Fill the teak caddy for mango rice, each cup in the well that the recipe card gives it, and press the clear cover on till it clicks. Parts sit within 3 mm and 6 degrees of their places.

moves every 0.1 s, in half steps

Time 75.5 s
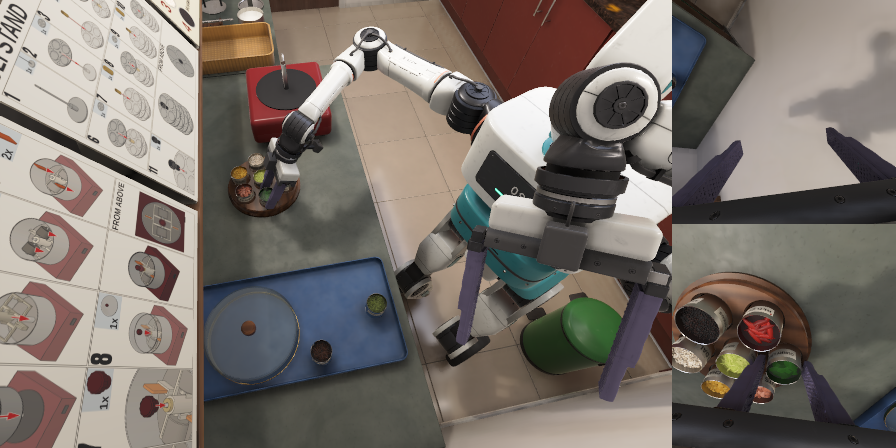C561 R451712392460591487531500405057e523640460 L551602262496576435582465455128e621567277

R500472500
R500450494e498484499 Le501500502
R500426484500498500500
R499426459500496500500
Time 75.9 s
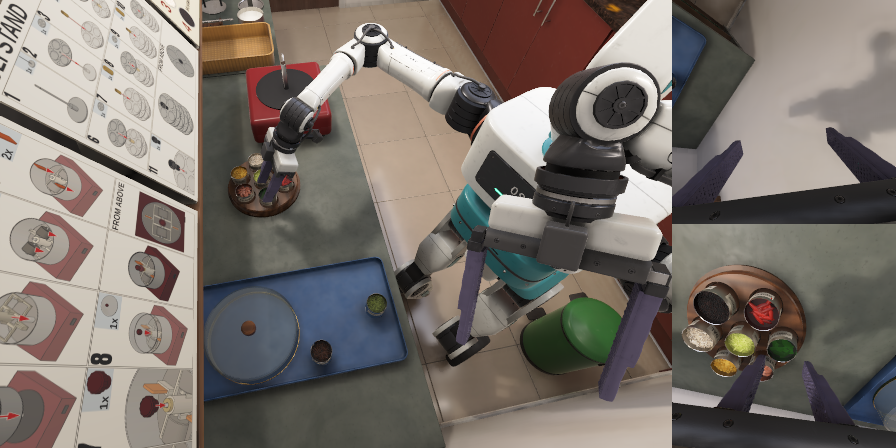C561 R451701390460590487531500405057e523637460 L551602262496576435582465455128e621567277

R499444428499494498500
R497466405500494500500
R498486397502492499500
R500498394500492500500
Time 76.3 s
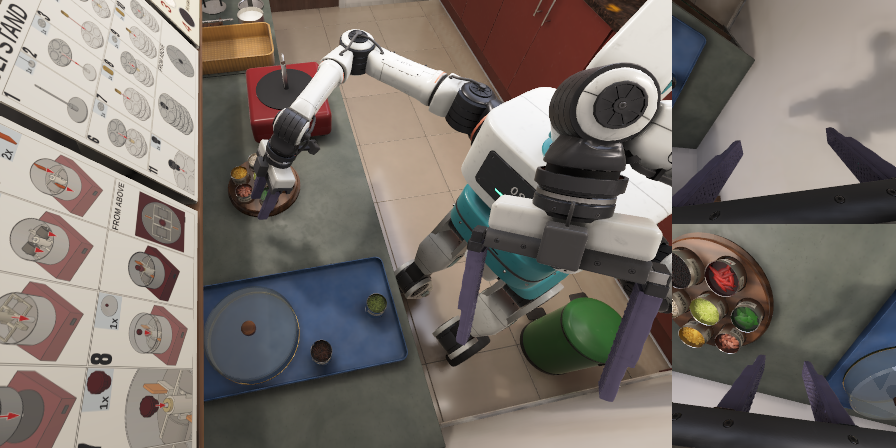C561 R451693368461591485537500407057e513634447 L551602262496576435582465455128e621567277

R500500394500492500500
R499500392500492500500e460488418
R499500392498492501500e466488414
R500500394499490502500e472494414
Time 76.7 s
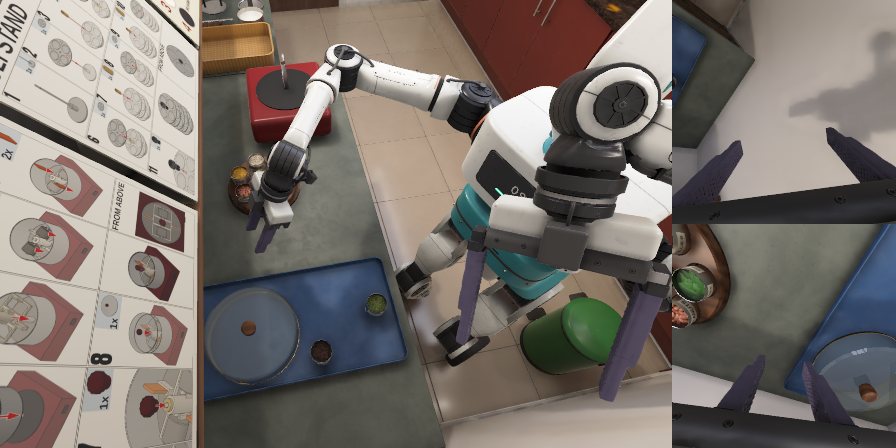C561 R451693345462591482542500409057e504632429 L551602262496576435582465455128e622567277

R498500395499490502500e477498411
R498500395498492501500e482498407
R500500394500492500500e490496405
R500500394500492500500
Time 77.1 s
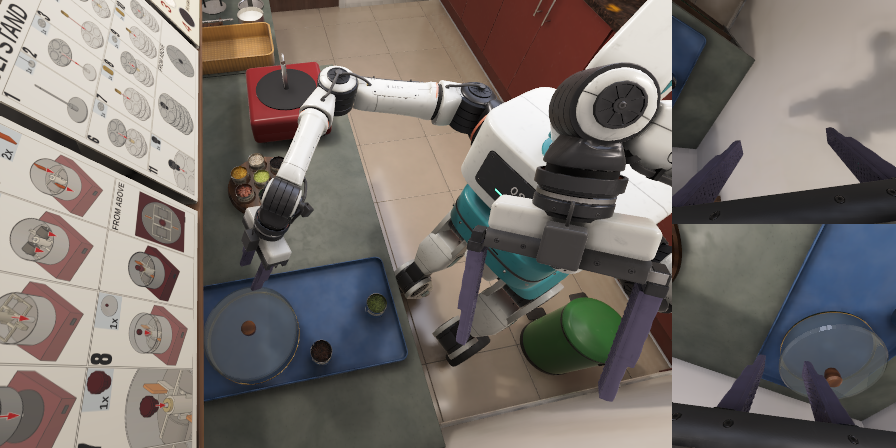C561 R450693324463591480548500412057e500631408 L551602262496576435582465455128e621567277

R500500394498492501500
R499502401498492501500
R498504411499492502500
R497504430499494502500
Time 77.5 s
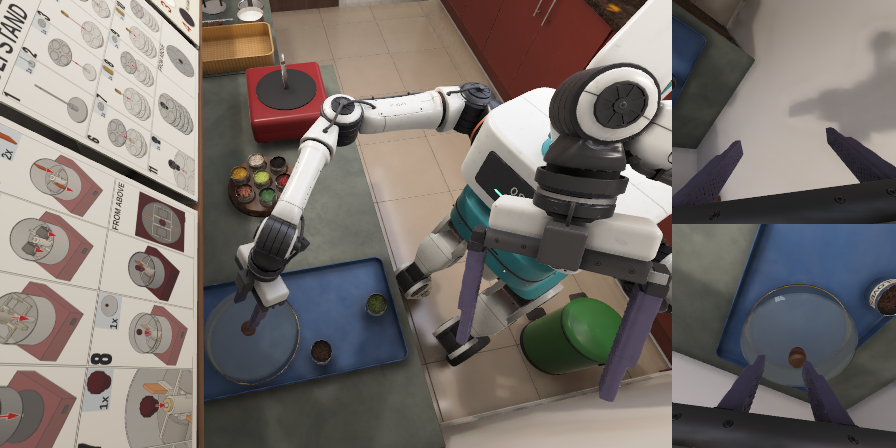C561 R450694300465591478553500415057e502632387 L551602262496576435582465455128e621567277

R499504452
R499504473498498501500
R499502488
hold
